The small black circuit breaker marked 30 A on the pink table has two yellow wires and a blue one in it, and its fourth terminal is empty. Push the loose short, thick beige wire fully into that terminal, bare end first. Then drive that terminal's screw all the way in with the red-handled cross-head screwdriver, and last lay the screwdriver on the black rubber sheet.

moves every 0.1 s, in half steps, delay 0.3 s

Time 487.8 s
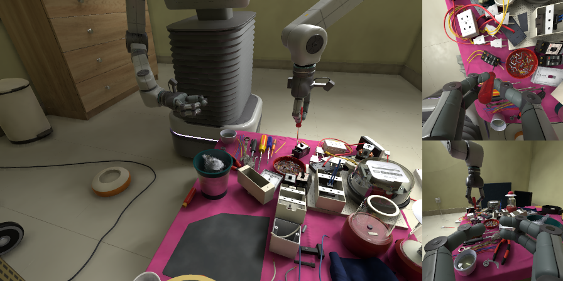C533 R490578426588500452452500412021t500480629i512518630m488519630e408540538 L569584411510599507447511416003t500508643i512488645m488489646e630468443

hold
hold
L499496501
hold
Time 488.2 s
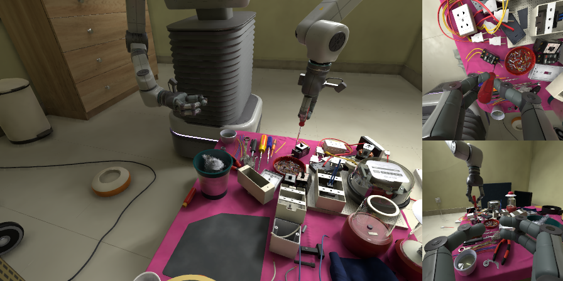C533 R489578426588500452452500412021t500480629i512518630m488519630e408540538 L571583410498599510446507416003t500508643i512488645m488489646e630456443

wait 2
L501498501500488500500
L501498501501474499500
L500498500503468497500
L499500501503468497500
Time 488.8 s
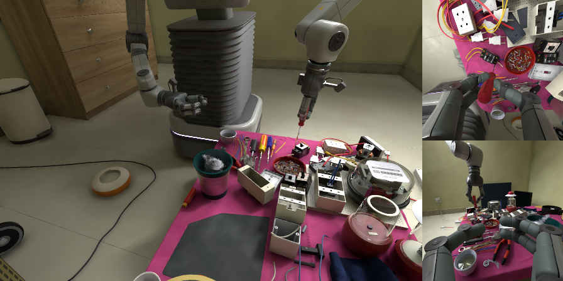C533 R489578426588500452452500412021t500480629i512518630m488519630e408540538 L571583410498599510446507416003t500508643i512488645m488489646e630457443

L499500501501466499500
L500498503500466497500
L500496503500468497500
L500498500503468497500
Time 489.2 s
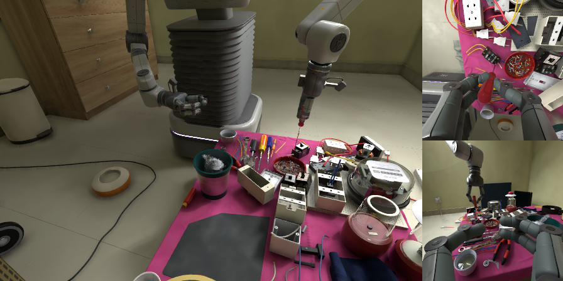C533 R489578426588500452452500412021t500480629i512518630m488519630e408540538 L571583410497599511467509406003t500508643i512488645m488489646e630457443

L500498500503468497500
L500498500501470499500
L497498503500480497500
hold
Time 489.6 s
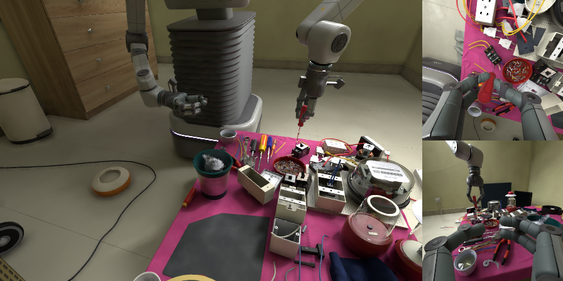C533 R489578426588500452452500412021t500480629i512518630m488519630e408540538 L571583410496599511490511401003t500508643i512488645m488489646e630457443

hold
hold
hold
hold
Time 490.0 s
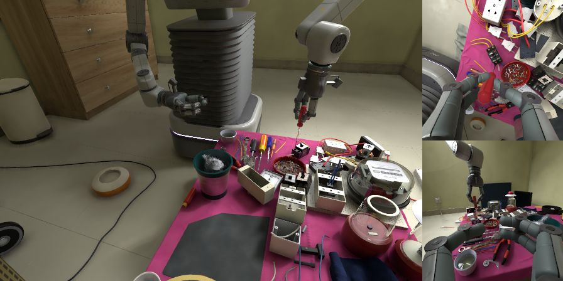C533 R489578426588500452452500412021t500480629i512518630m488519630e408540538 L571583410496599511502511401003t500508643i512488645m488489646e630457443

L500500503
L500502503
L499496501
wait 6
L500494503
L500492503
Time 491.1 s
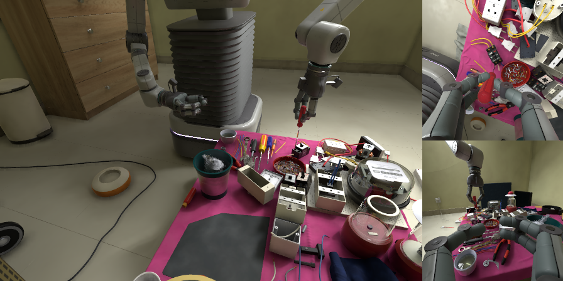C533 R489578426588500452452500412021t500480629i512518630m488519630e408540538 L571583410496599511502511401003t500508643i512488645m488489646e630458443

L501492501
L501494501499500499500
L501496501
hold
hold
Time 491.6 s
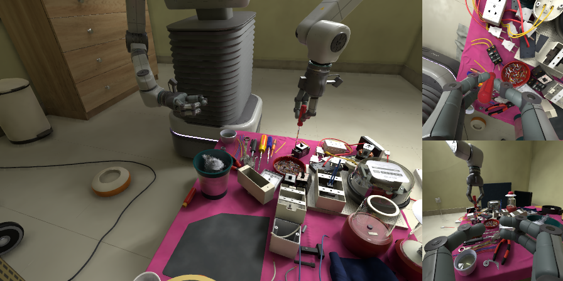C533 R489578426588500452452500412021t500480629i512518630m488519630e408540538 L571583410496599511502511401003t500508643i512488645m488489646e630457443

L501498501
L501500501
hold
L499500501
hold
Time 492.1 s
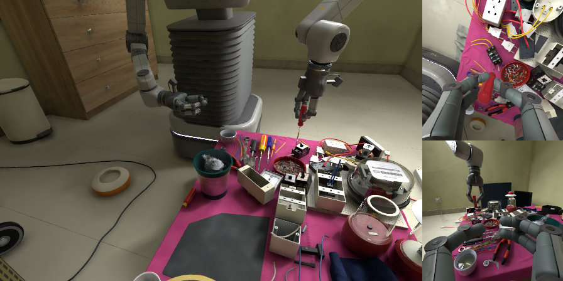C533 R489578426588500452452500412021t500480629i512518630m488519630e408540538 L571583410496599511502511401003t500508643i512488645m488489646e630457443

hold
hold
hold
hold
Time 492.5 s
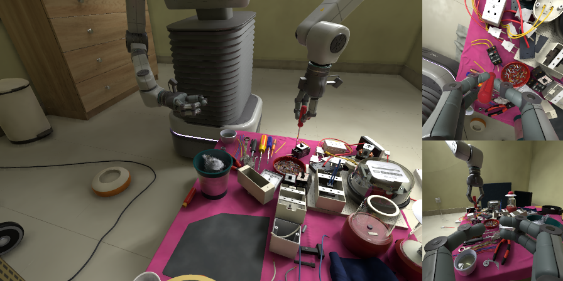C533 R489578426588500452452500412021t500480629i512518630m488519630e408540538 L571583410496599511502511401003t500508643i512488645m488489646e630457443

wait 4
L500504503
L500510503
L500514503
L501516501
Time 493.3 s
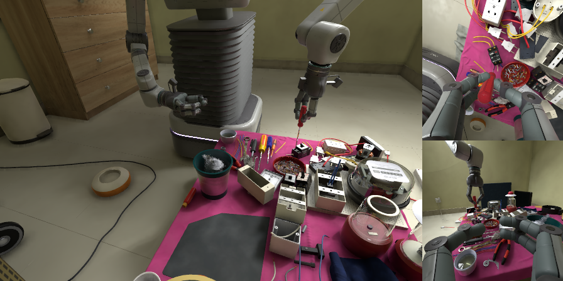C533 R489578426588500452452500412021t500480629i512518630m488519630e408540538 L571583410496599511502511401003t500508643i512488645m488489646e630457443

L503518503
L501518504500504500500
L501520504500516500500
L501520504500528500500
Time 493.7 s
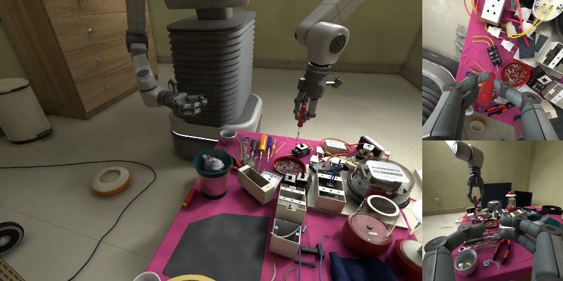C533 R489578426588500452452500412021t500480629i512518630m488519630e408540538 L571584410496599510502510401002t500508643i512488645m488489646e630458443

L503520506500534500500
L501520504500536500500
L501520504500536500500
L501520504500536500500
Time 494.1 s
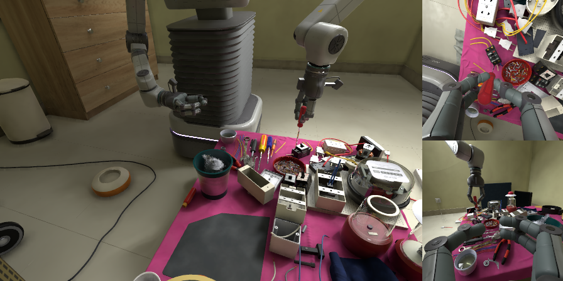C533 R489578426588500452452500412021t500480629i512518630m488519630e408540538 L571584410498599511488511401002t500508643i512488645m488489646e630460443

L501520507500536500500
L502520509499536501500
L502520509499536501500
L501520507500536500500
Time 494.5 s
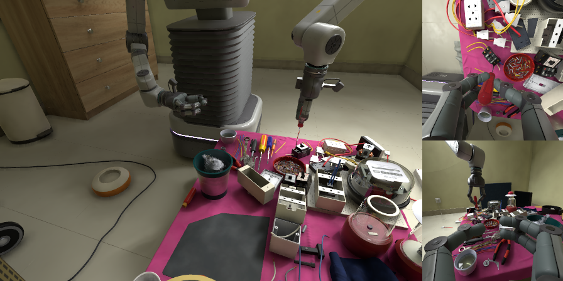C533 R489578426588500452452500412021t500480629i512518630m488519630e408540538 L570584409501599511464511407002t500508643i512487645m488489646e630462443

L500520506500536500500
L500520506500532500500
L501520507500520500500
hold
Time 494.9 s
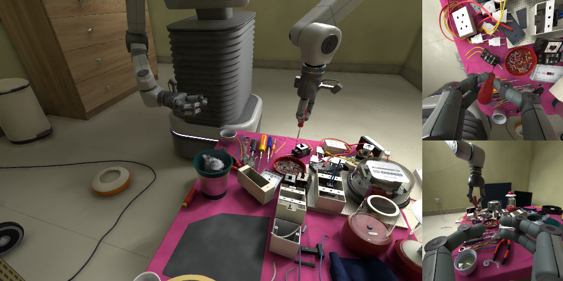C533 R489578426588500452452500412021t500480629i512518630m488519630e408540538 L570584410504599510442511420002t500508643i512487645m488489646e630463443

L503520506
hold
hold
hold
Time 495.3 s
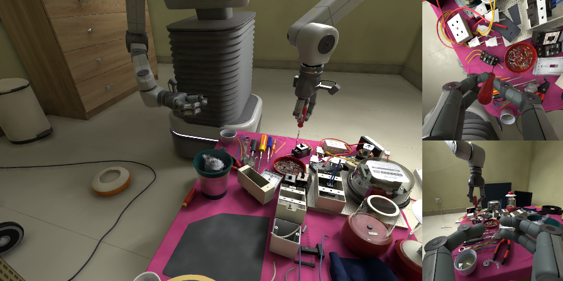C533 R489578426588500452452500412021t500480629i512518630m488519630e408540538 L570584410505599510433511427002t500508643i512487645m488489645e630464443

L505520506500486503500
L507520505500472503500
L505520506500466500500
L504520504500464500500
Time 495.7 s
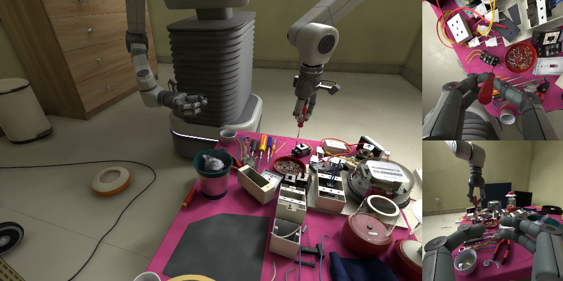C533 R489578426588500452452500412021t500480629i512518630m488519630e408540538 L570584410505599510433511426002t500508643i512487645m488489645e630464443

L504520504500462500500
L505520506500464500500
L505520506500464500500
L507520505500464500500
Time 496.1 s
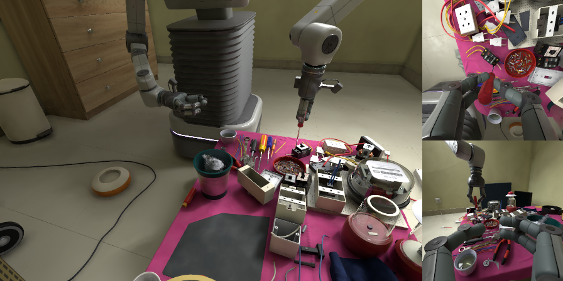C533 R489578426588500452452500412021t500480629i512518630m488519630e408540538 L570584409502599510453510412002t500508643i512487645m488489646e630463443

L510520505500464503500
L510518508500466503500
L504502507500478500500
L503486506
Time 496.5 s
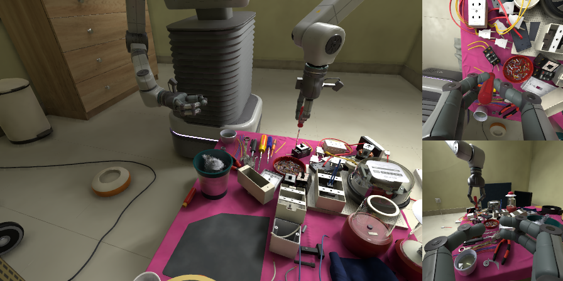C533 R489578426588500452452500412021t500480629i512518630m488519630e408540538 L570584409500599511477510403002t500508643i512487645m488489646e630461443

L500478503
L499474501
hold
L501494501500498500500
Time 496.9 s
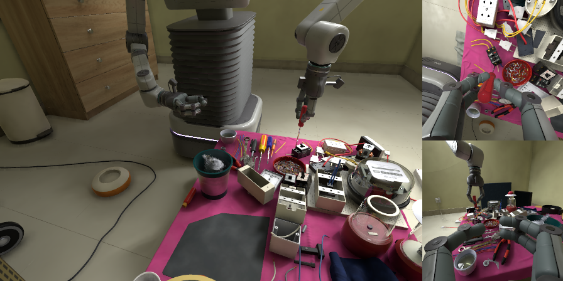C533 R489578426588500452452500412021t500480629i512518630m488519630e408540538 L571583410498599511490511401003t500508643i512488645m488489646e630458443

hold
hold
L499496501
hold
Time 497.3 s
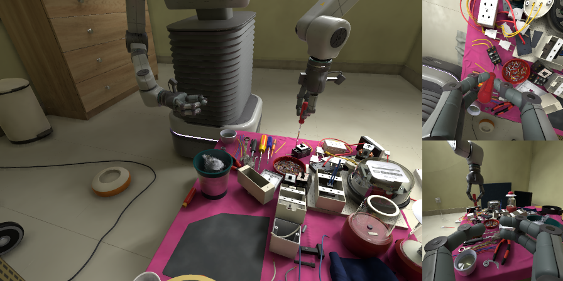C533 R489578426588500452452500412021t500480629i512518630m488519630e408540538 L571580410498599511490510401003t500508643i512488645m488489646e630454443

Lt500478487i500520491m500521490
L500490503t500480490i500518493m500519492
L500482503t500482491i500516494m500517493
L497470500500494497500t500483491i500515494m500516493
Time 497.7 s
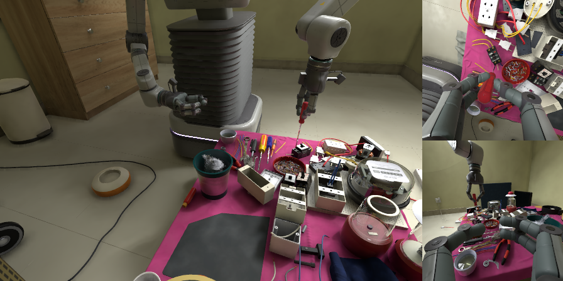C533 R489578426588500452452500412021t500480629i512518630m488519630e408540538 L571580410498599511490510401003t500508643i512488645m488489646e630454443

L494464497500484497500t500483492i500514495m500515494
L492458491502472493500t500484492i500513495m500514494
L489460488503462492500
L484464485503452489500t500485492
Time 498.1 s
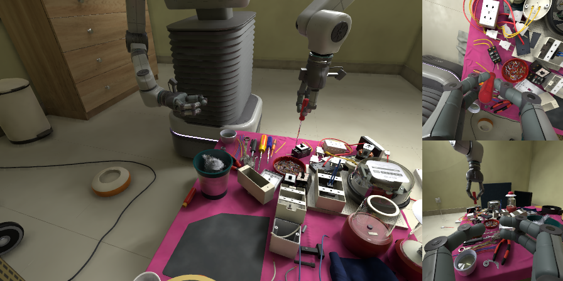C533 R489578426588500452452500412021t500480629i512518630m488519630e408540538 L571576409498599511493510401003t500509644i512488646m488489646e629451443

L481470485503446486500i500512495
L481472482503442486500
L484472482502442487500t500485493m500513494
L482470484502442487500
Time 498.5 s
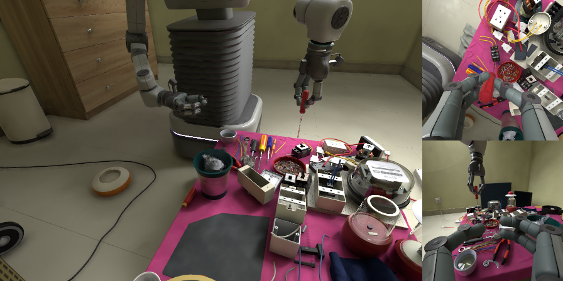C533 R489578426588500452452500412021t500480629i512518630m488519630e408540538 L568568407502599512523512404004t500509644i512488646m488489646e629449443

L481470482503442486500
L478472479505442487500
L477476475506440489500
L474478472509440492500
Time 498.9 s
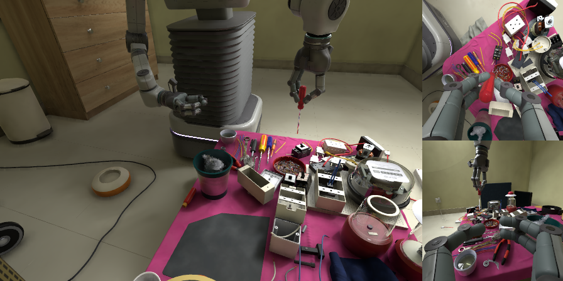C533 R490578426588500452452500412021t500480629i512518630m488519630e408540538 L565563403505599516562509422004t500509644i512488646m488489646e630455443

L472480466512442495500
L469482463513442496500
L469484466511442498500e480562481
L469484466511442498500e478552479
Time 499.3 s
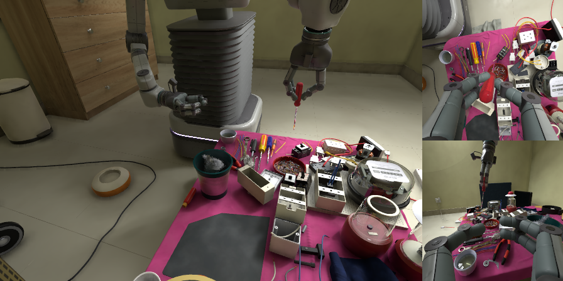C533 R489578426588500452452500412021t500480629i512518630m488519630e408540538 L560559397504597523589507455004t500509644i512488646m488489646e629466441

L468482465511442498500e477546478
L469484466511442498500e477546481
L468484465511440498500e475544482
L469484466511442498500e475538482
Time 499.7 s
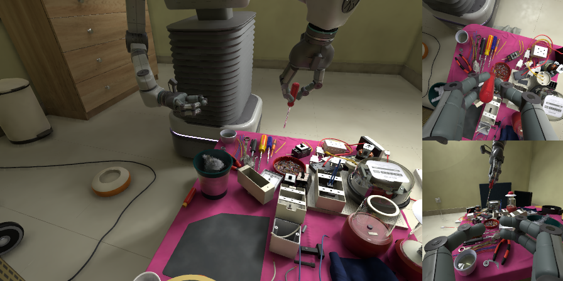C533 R489578426588500452452500412021t500480629i512518630m488519630e408540538 L553556390494595532600508496004t500509644i512488646m488489646e625478437

L469482463511442498500e478530482
L468484465511442498500
L468486465510442499500
L466488463510442502500
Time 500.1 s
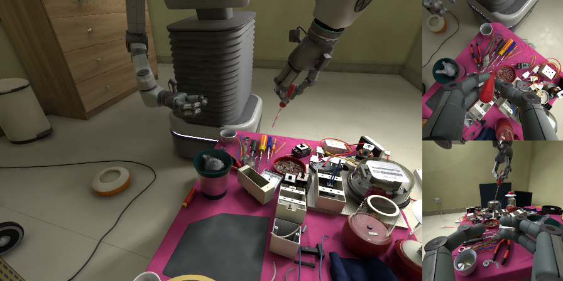C533 R489578426588500452452500412021t500480629i512518630m488519630e408540538 L546553382481592535592504538004t500509644i512488646m488489646e621485434

L465494462507442505500
L464504460504442510500
L461512460501442513500
L464514460498442515500
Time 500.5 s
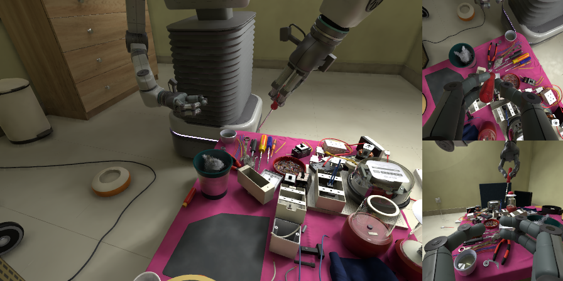C533 R489578426588500452452500412021t500480629i512518630m488519630e408540538 L539551374467589531569500572004t500509644i512488646m488489646e618490432

L461518460496442517500
L459518459496442517500
L457516458495442515500
L457516458495442515500
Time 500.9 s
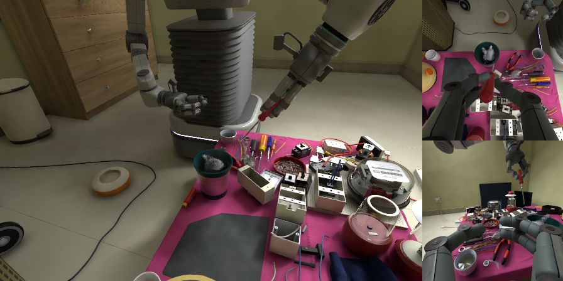C533 R489578426588500452452500412021t500480629i512518630m488519630e408540538 L530554365449585514534504594004t500509644i512488646m488489646e618493433

L459518459496444517500
L457520458496442517500
L455520460495442515500
L454522461495446515500
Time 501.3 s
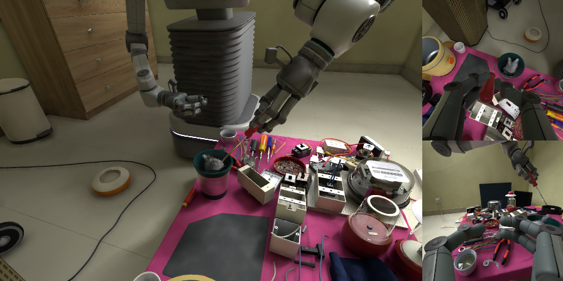C533 R489578426588500452452500412021t500480629i512518630m488519630e408540538 L521558355439579489492508599004t500509644i512488646m488489646e617497436

L456532461495452515500
L459546461495462513500
L462560464495474510500
L463576466493486507500t500485492m500512495e428556498
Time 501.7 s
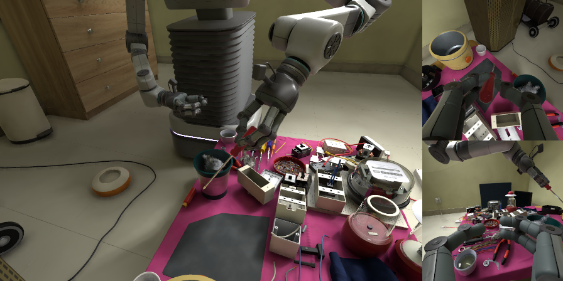C533 R489578426588500452452500412021t500480629i512518630m488519630e408540538 L512563345440571463453506588004t500509644i512488646m488489646e611509440

L466584469493494504500
L470588470493498504500
L472590472494500505500
L477582475496500504500
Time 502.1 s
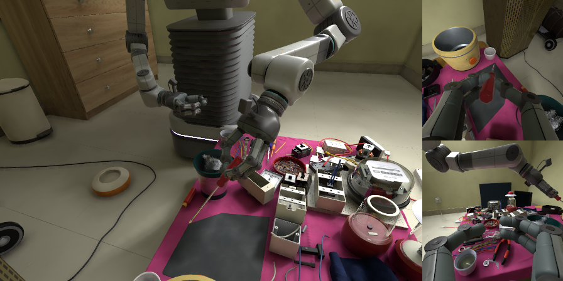C533 R489578426588500452452500412021t500480629i512518630m488519630e408540538 L505577337442566452440505580004t500509644i512488646m488489646e597524443

L484572482494500503500
L495560494
L504552502
L511542506
